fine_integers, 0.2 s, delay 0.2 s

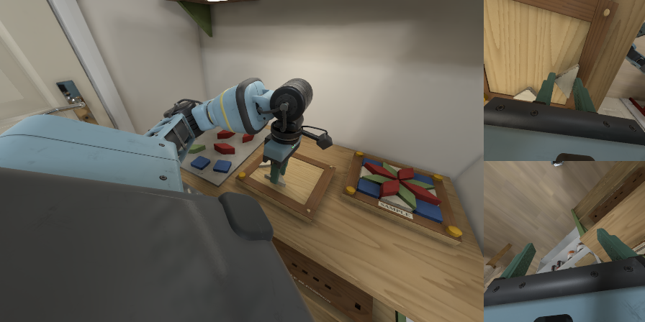R 411 -132 1062, 0 0 -100, 0 100 0, 110. L 399 354 883, 1 0 -100, -86 -51 -1, 32. Base. Head 68 39. Camera 181 79 1203, 29 72 -63, 93 -37 0
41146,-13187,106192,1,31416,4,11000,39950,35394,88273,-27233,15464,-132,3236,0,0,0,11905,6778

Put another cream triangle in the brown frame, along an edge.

41152,-13184,106162,5,31417,6,11000,39774,34977,88090,-27273,15474,-153,4,11,5,-3,11878,6773
